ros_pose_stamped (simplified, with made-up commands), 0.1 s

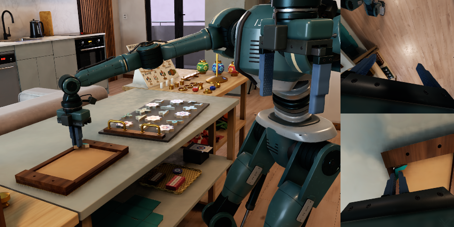R 636 -266 40, -2 -1 -100, -67 74 0, 9. L 358 472 339, 0 0 -100, 0 100 0, 110. Base. Camera 727 906 479, -34 -89 -29, -93 36 -3
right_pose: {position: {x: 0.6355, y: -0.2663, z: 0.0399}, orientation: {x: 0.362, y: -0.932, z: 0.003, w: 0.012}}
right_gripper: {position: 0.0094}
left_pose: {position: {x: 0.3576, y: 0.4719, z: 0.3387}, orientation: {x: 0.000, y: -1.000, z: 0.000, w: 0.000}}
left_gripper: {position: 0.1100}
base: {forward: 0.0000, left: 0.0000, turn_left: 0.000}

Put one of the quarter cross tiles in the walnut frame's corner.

right_pose: {position: {x: 0.6352, y: -0.2678, z: 0.0363}, orientation: {x: 0.362, y: -0.932, z: 0.003, w: 0.013}}
right_gripper: {position: 0.0066}
left_pose: {position: {x: 0.3576, y: 0.4719, z: 0.3386}, orientation: {x: 0.000, y: -1.000, z: 0.000, w: 0.000}}
